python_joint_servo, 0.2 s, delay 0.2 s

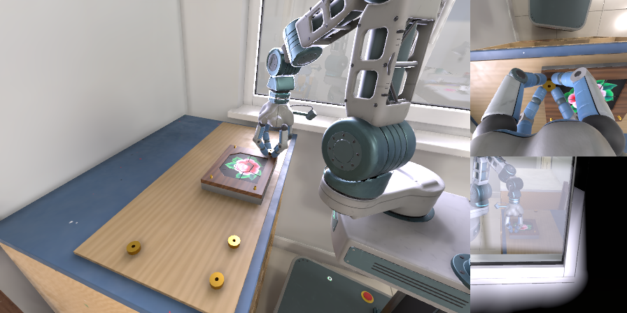R joints -48 84 1 129 0 50 -88, 399 -45 64, 0 0 -100, 63 78 0, 20, tips 0 -19 156, 21 0 156, 0 21 157, -19 0 157. Torso joints 528. Base. Camera 216 545 393, 40 -76 -51, -87 -49 4
arm.servo_j([-0.834, 1.469, 0.010, 2.255, 0.003, 0.872, -1.531])
arm.gripper.move(0.020)
arm.move_thumb(0.000, -0.019, 0.156)
arm.move_index(0.021, 0.000, 0.156)
arm.move_middle(0.000, 0.021, 0.157)
arm.move_ring(-0.019, 0.000, 0.157)
torso.move(0.528)
base.move(0.000, 0.000, 0.000)

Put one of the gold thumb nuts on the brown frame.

arm.servo_j([-0.831, 1.467, 0.006, 2.264, -0.002, 0.866, -0.580])
arm.gripper.move(0.006)
arm.move_thumb(0.000, -0.013, 0.153)
arm.move_index(0.012, 0.001, 0.152)
arm.move_middle(0.001, 0.010, 0.153)
arm.move_ring(-0.008, 0.000, 0.152)
